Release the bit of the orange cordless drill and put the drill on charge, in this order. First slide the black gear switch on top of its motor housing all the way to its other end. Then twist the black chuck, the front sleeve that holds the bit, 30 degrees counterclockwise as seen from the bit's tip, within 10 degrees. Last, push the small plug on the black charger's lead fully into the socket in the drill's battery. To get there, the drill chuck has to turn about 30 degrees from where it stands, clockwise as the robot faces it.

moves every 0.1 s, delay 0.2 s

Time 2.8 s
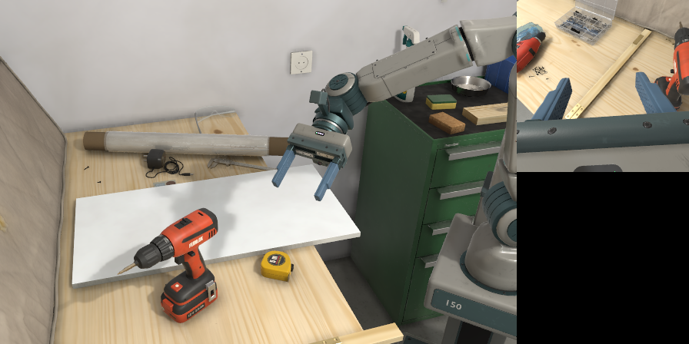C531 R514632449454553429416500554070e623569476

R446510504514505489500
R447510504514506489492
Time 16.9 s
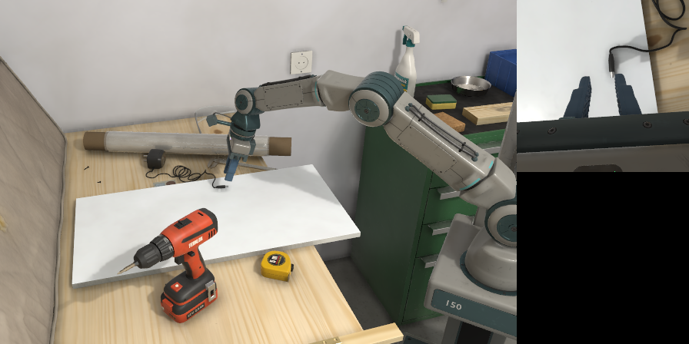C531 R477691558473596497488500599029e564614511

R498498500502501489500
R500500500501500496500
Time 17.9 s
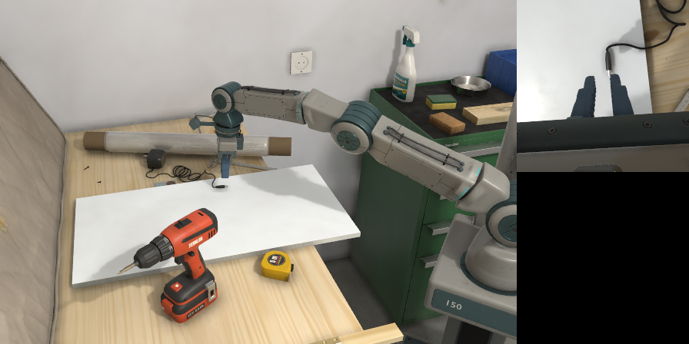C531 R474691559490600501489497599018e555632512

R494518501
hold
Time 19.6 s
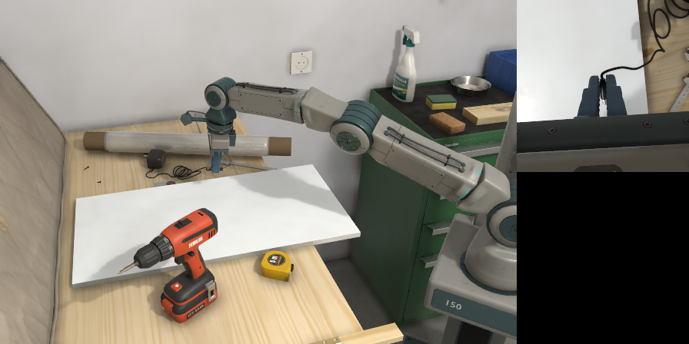C531 R468682553485599508486490598008e554630508

R485474451504493506500
R485474451504493506500
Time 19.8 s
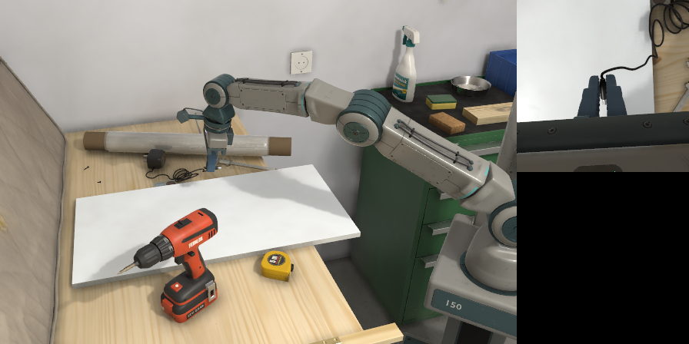C531 R466676543480598510481487597008e555620500

R485474451504494506500
R485474451504494506500e510481474
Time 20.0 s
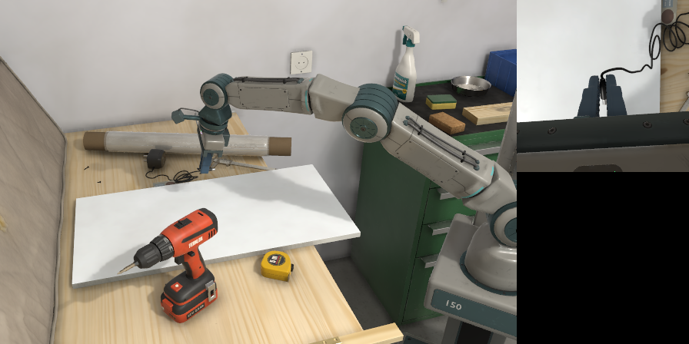C531 R463671533476596511477483596008e557614493

R485474451504493507500
R485474452504493507500
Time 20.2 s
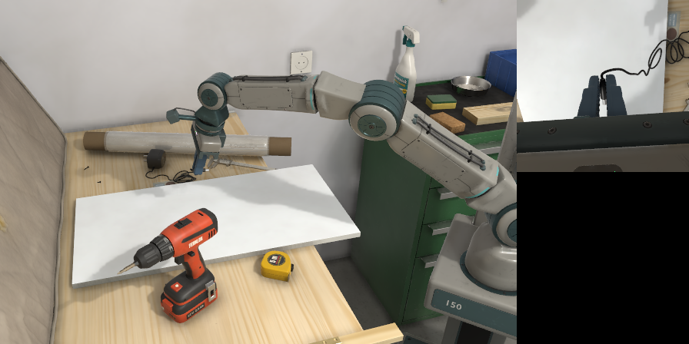C531 R460665523471595513474479594008e559609486

R485474451504493506500
R485475451504493506500
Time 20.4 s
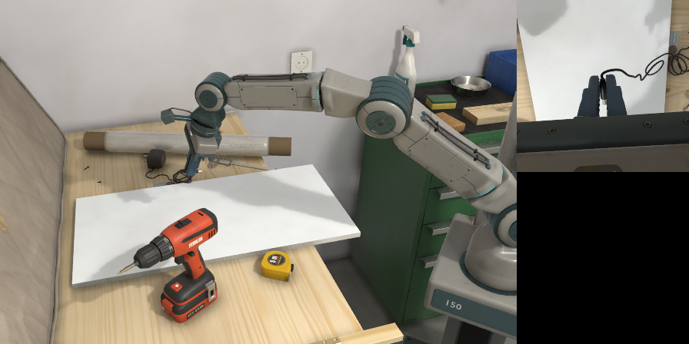C531 R457660513466593514470475592008e561605481

R485475451504493507500
R485475450504493507500
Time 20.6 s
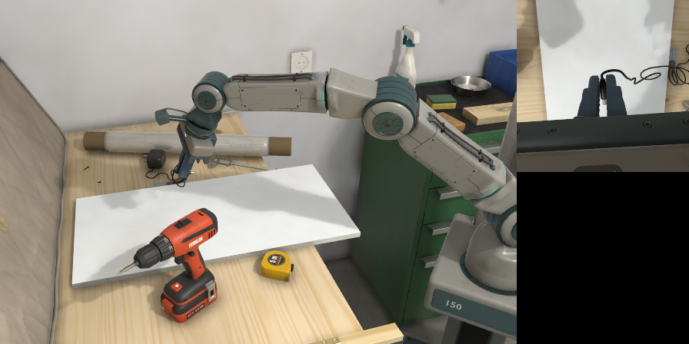C531 R454655503461591515467471590008e562603476

R484476450505493507500
R483479449505492508500
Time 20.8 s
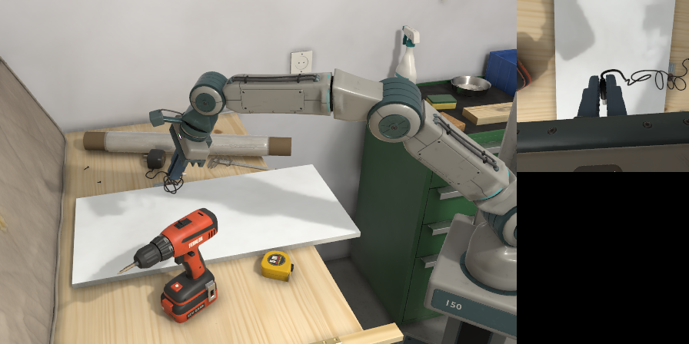C531 R451650493456588516464467587008e563602471

R482481449506491509500
R481484448507490510500
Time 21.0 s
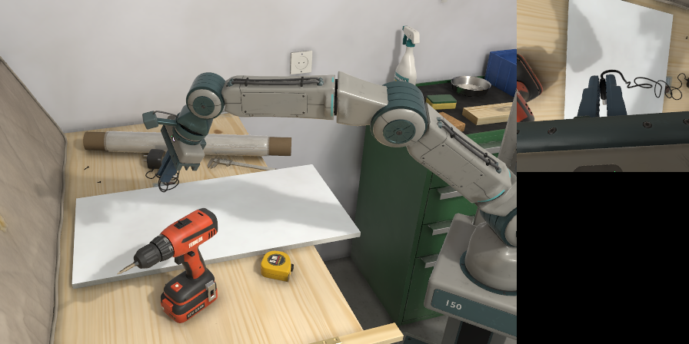C531 R448645482451586516462462584008e563602466

R479487448507490511500
R478490447508489513500
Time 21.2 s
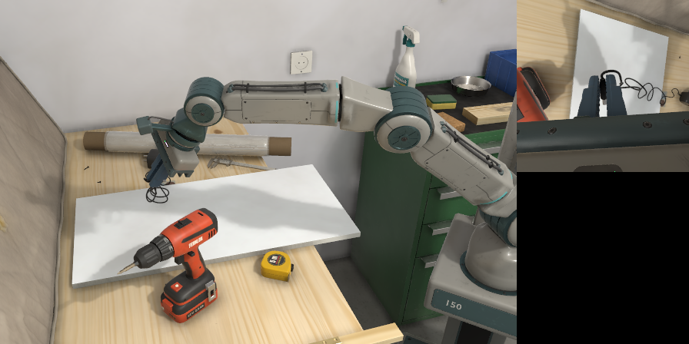C531 R444641472444581516459456580008e564602461

R478493448509489513500
R478496449509488513500
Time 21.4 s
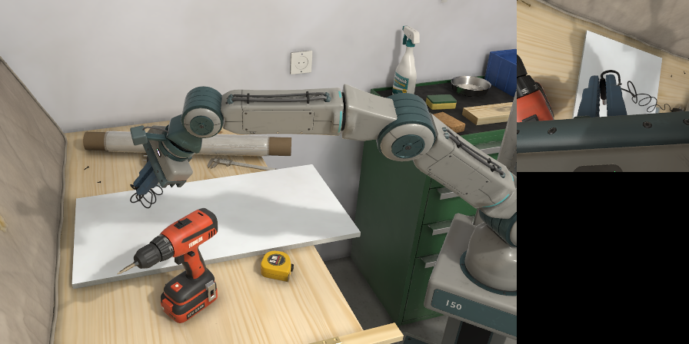C531 R440638461437576516457448574008e564604456

R478499451509488513500
R479501452509488514500
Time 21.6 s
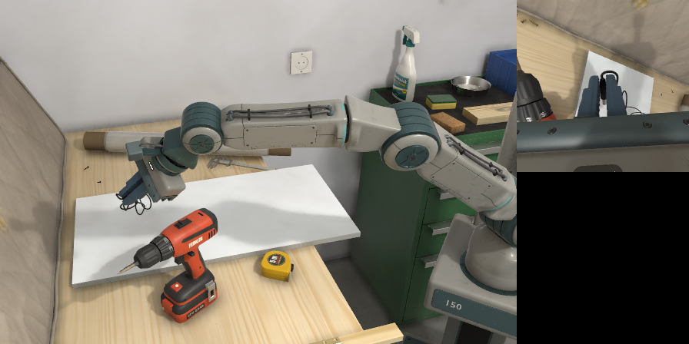C531 R435637450429569516456440567008e564605451

R480504451509489513500
R486513451509491510500
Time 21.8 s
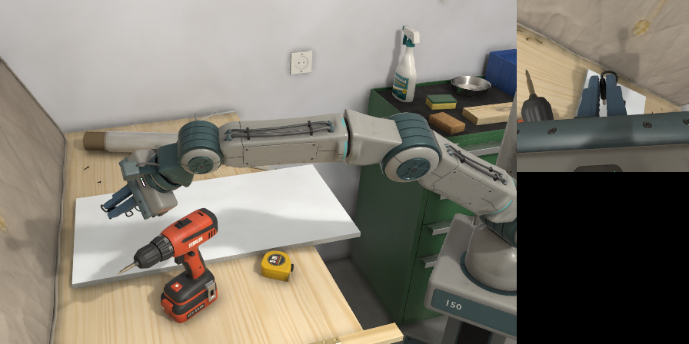C531 R431637440422561513457432559008e563608446

R492525455509495507500
R503537464508499502500
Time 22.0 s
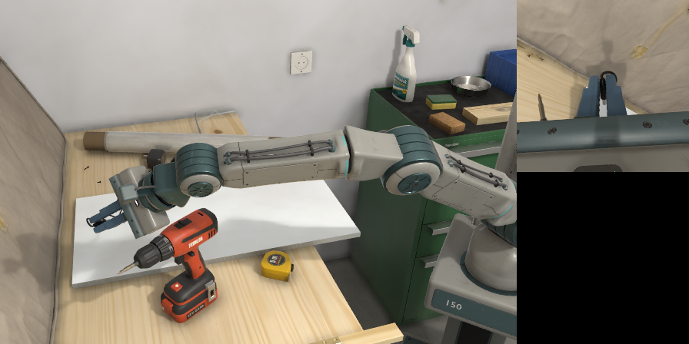C531 R427638430416553511459424551008e562612441

R511545474506503497500
R517550482505506493500e503518478
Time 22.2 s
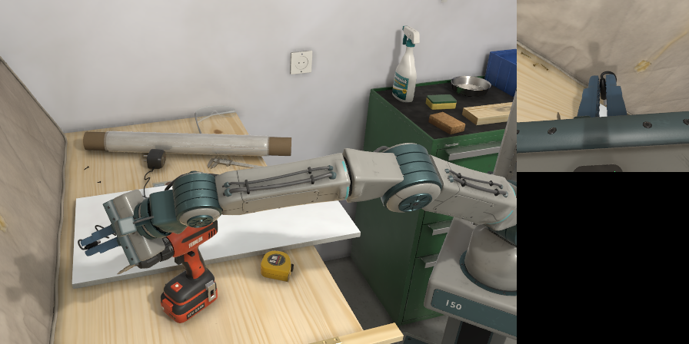C531 R426644421414549512461420545008e562617435

R519552487505508491500
R522552494505509490500
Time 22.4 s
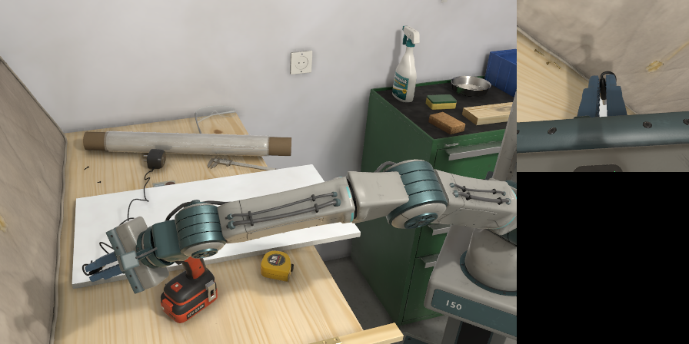C531 R429654416416551516459419543008e563621429

R523550501504509489500
R524545509503510489500
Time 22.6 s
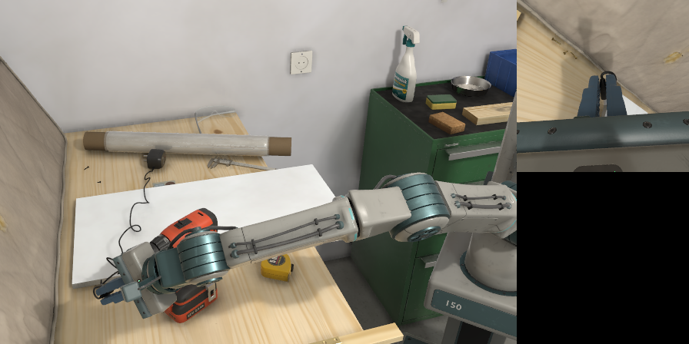C531 R432665414420556523457421543008e563625425

R524542514502510488500
R524539518502510488500
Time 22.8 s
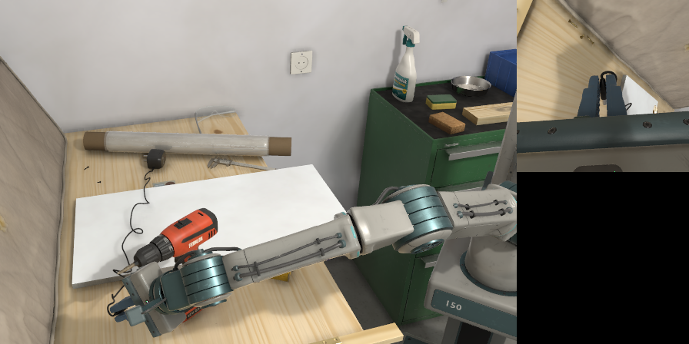C531 R437675414426561529453423544008e564628422

R524538521502510488500
R525538522502510488500
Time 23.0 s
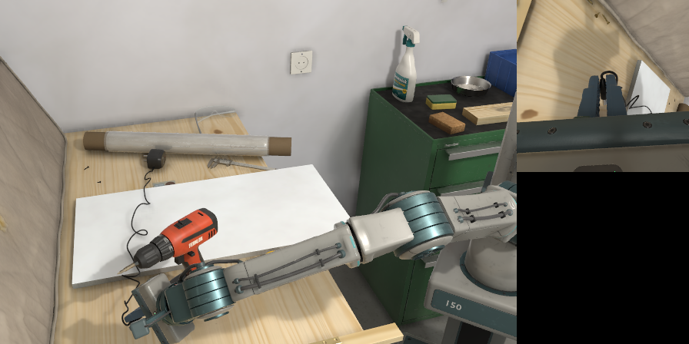C531 R442684417434566535450426546008e564630420

R524535521502510488500
R515522514
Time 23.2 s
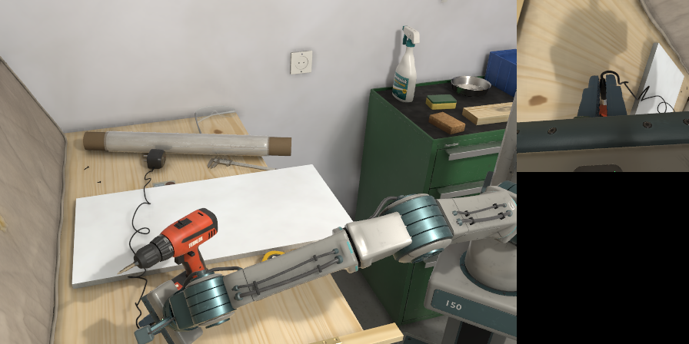C531 R447692422442571540448430548008e564632420

R506508505500503497500
R501500500
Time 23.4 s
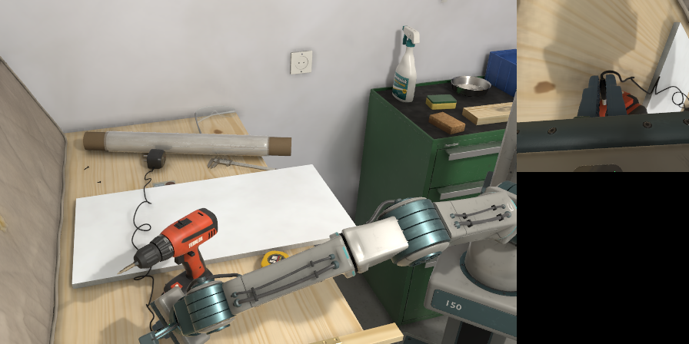C531 R452699426451575545446433551008e563634420

hold
hold
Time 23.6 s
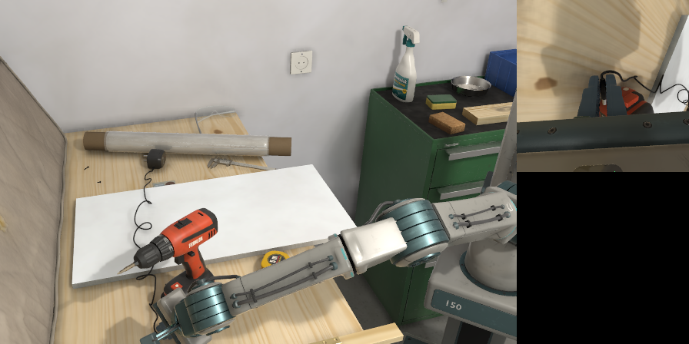C531 R452699426452575545446434552008e563634420

R487505514496497500500
R475510528492494500500
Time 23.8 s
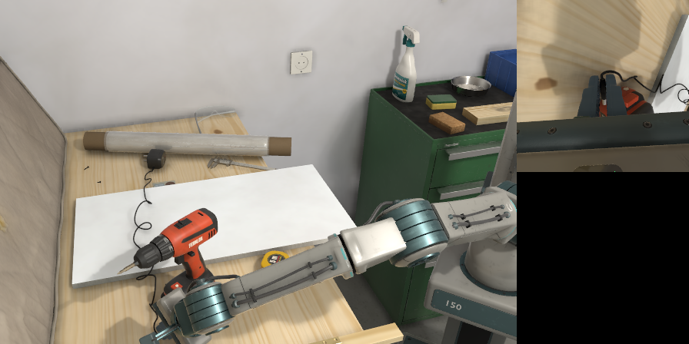C531 R452699426452575545446434552008e563634420

R473511533493495500500
R481507524
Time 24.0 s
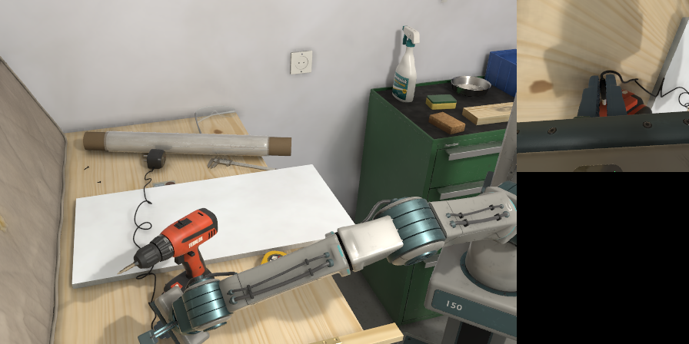C531 R449700429451576542444436552008e562634422

R491504511499499500500
hold
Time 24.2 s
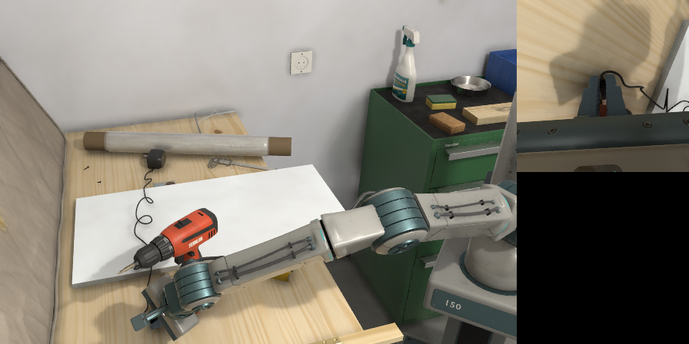C531 R444703436450579537442438554008e557635428

hold
hold
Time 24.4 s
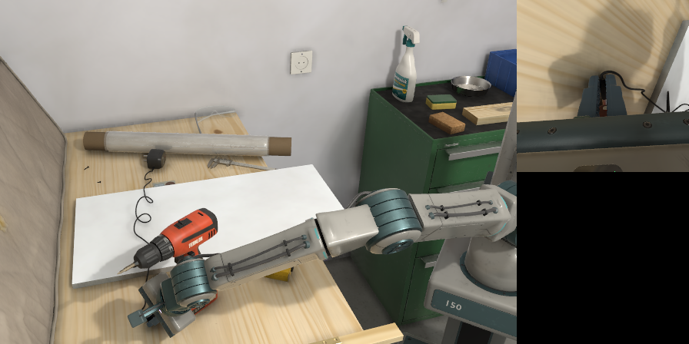C531 R442704438450579536442439554008e555636431

hold
hold
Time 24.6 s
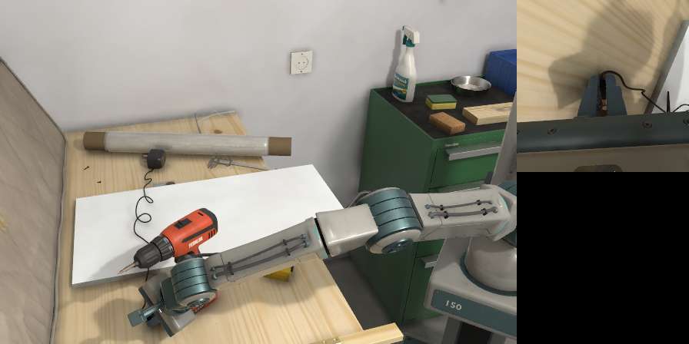C531 R442703438450579536442439554008e555636431

R501499501
R503499503
R504499504
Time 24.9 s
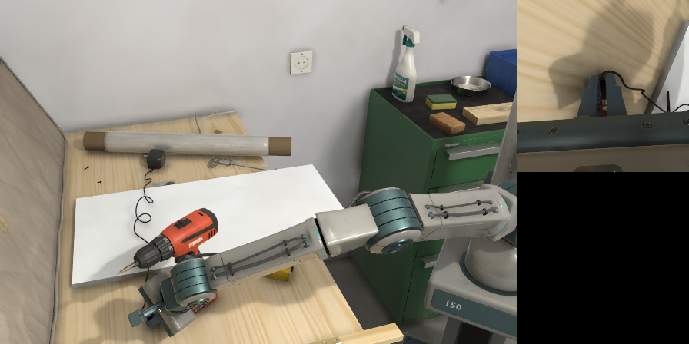C531 R442703438450579536442439554008e555636431

R504499504
R504500504
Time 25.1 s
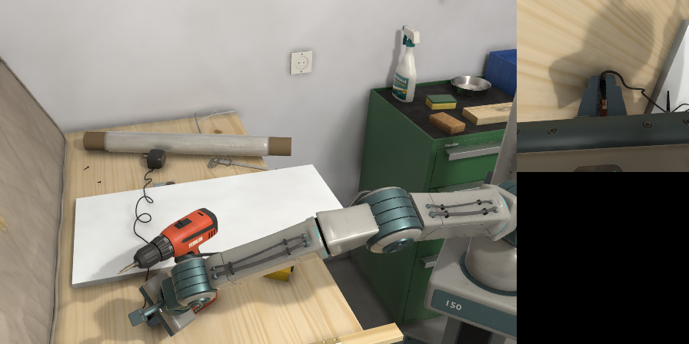C531 R443703438450579536442439554008e556635431

R505500505
R505500504
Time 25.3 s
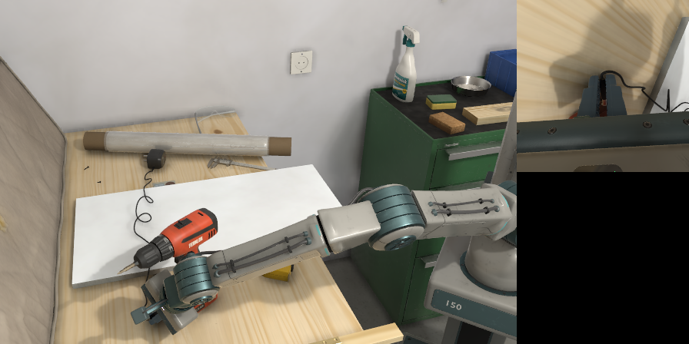C531 R443703439450579536442439554008e556634431

R504499504
hold
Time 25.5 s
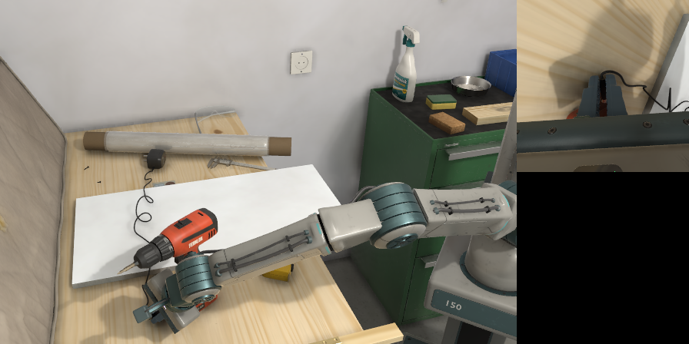C531 R444703440450579536442439554008e557633430

hold
R500500500
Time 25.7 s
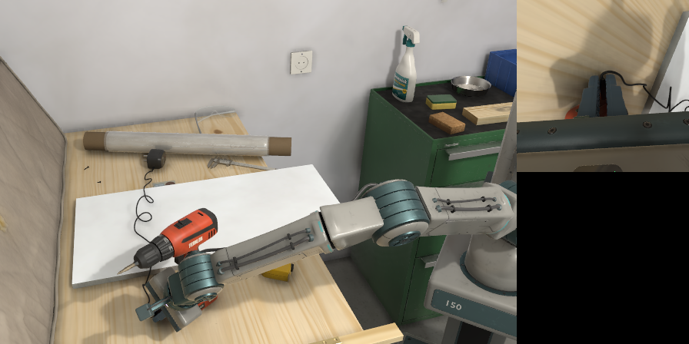C531 R445703441449578536443438554008e558631430

R499500498
R498500497
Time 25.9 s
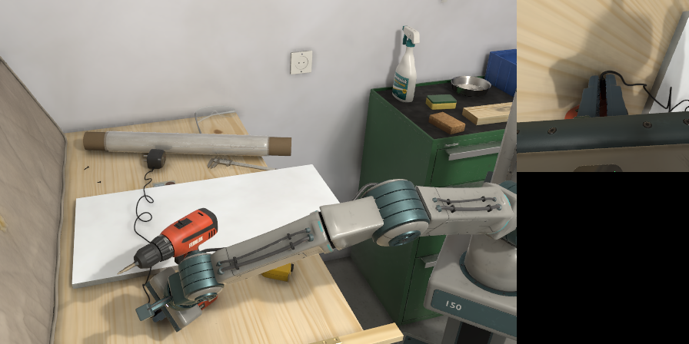C531 R445703441449578536443438554008e558631430

hold
hold
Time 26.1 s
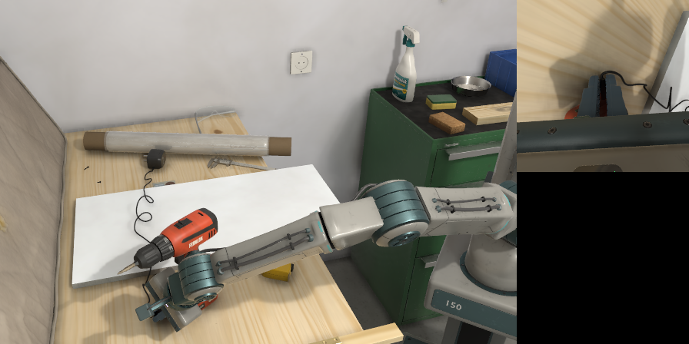C531 R445703441450579536443439554008e557632430

R498499500500499500510
R498499502
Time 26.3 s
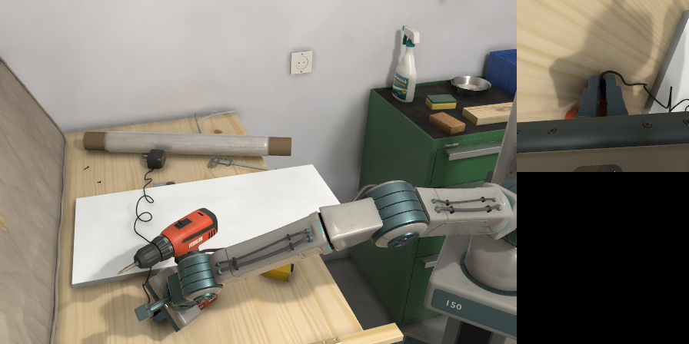C531 R445703441450579536443439554008e557632430

hold
R502498500501501500504
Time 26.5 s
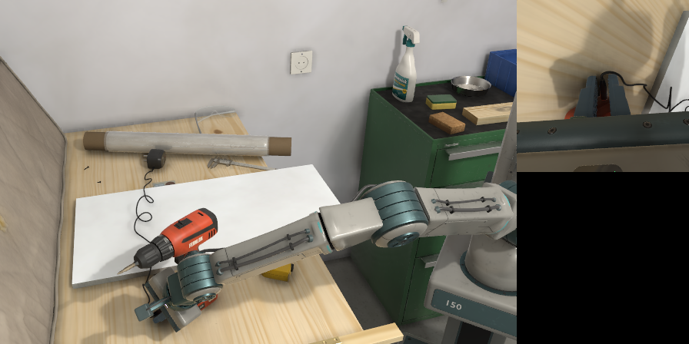C531 R444703441450579536442439554018e557632430

R506491493505503501500
R512483486509504501518
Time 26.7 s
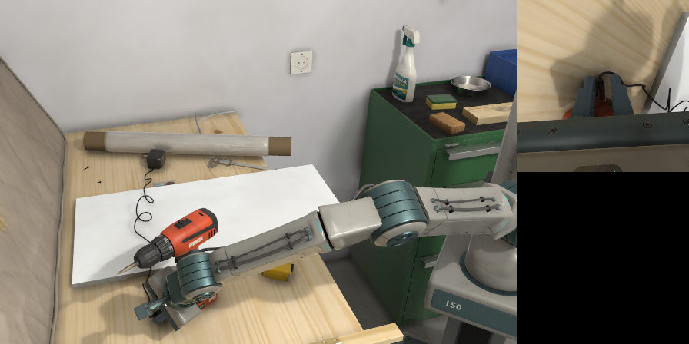C531 R444703441450579536442439554018e557632431

R520476475506503500500
R527473468500501500518e523474483
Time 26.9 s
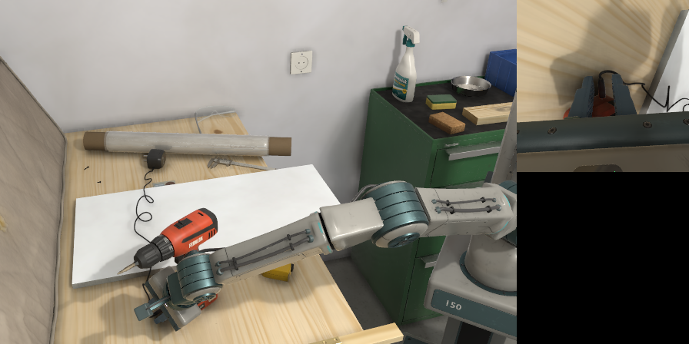C531 R445702441450578539443437553022e558632429

R531472465497499500500
R532473464496498499518
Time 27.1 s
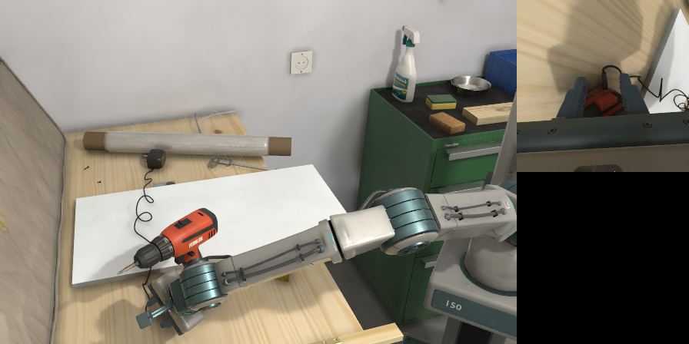C531 R449697436451575544445434551040e561631424

R531474463496498499500
R528475467497498499500
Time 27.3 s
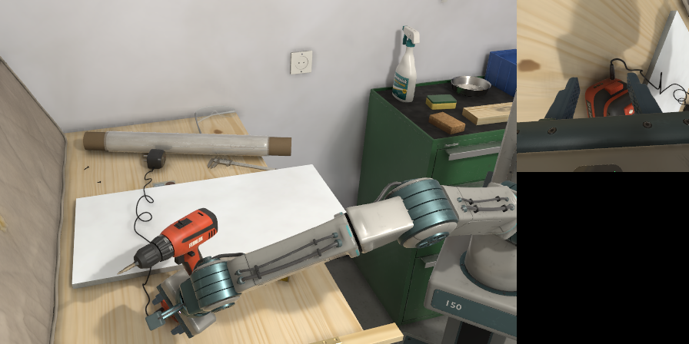C531 R455691429450576542445435552058e567624421

R519484479498499499500
R507494492
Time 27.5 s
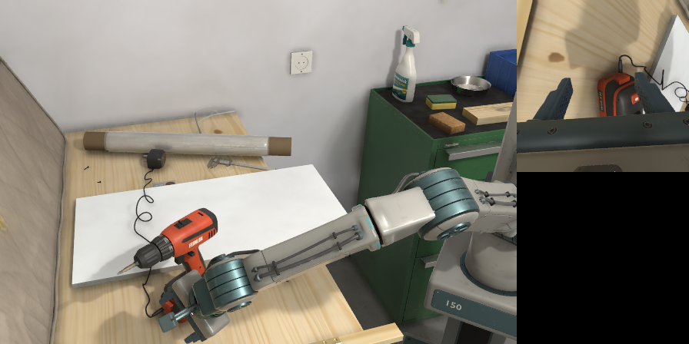C531 R462686421450578539443437553076e573618419

hold
hold
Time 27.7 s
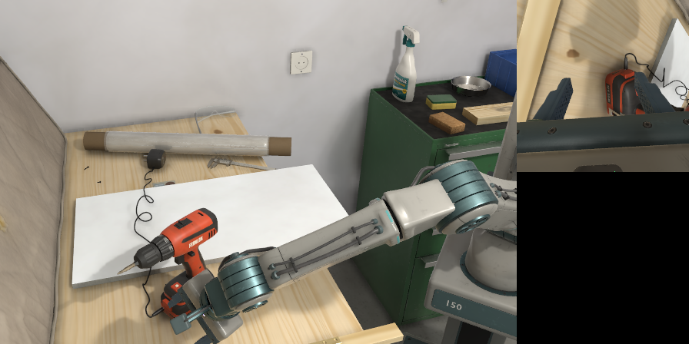C531 R467682415450578537442438553076e577614417

hold
hold
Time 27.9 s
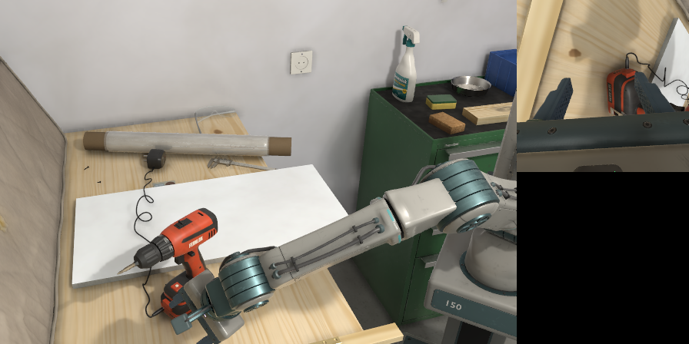C531 R466682416451579537442439554076e577614417

hold
hold
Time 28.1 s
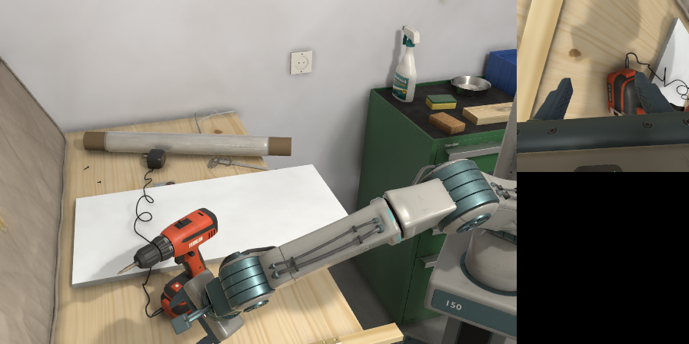C531 R467682416451579537442439554076e577614417

hold
hold
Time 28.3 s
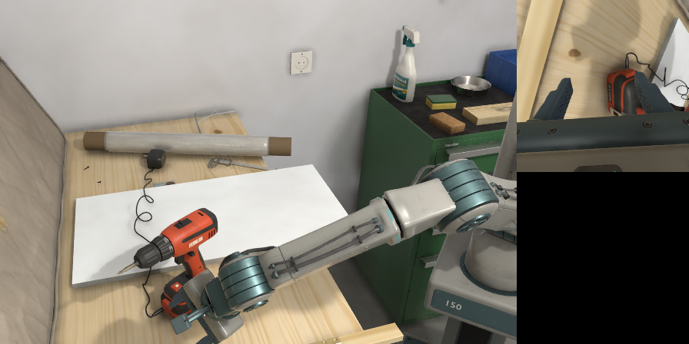C531 R466682416451579537442439554076e577614417

hold
hold
